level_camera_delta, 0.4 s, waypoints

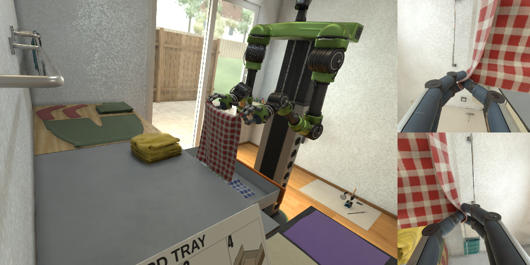R 86 227 1043, -80 -7 -59, 6 -100 5, 0, tips 0 -4 145, 12 3 148, -12 2 147. L 223 227 856, -81 -7 -59, -5 100 -5, 0, tips 0 2 145, 12 -3 147, -12 -5 147. Base. Camera 1382, 4 36 93, 99 -12 0

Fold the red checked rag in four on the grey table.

R490521494502500496500t500532477i500472483m500475485 L491521493503500496500t500470479i500526484m500526484
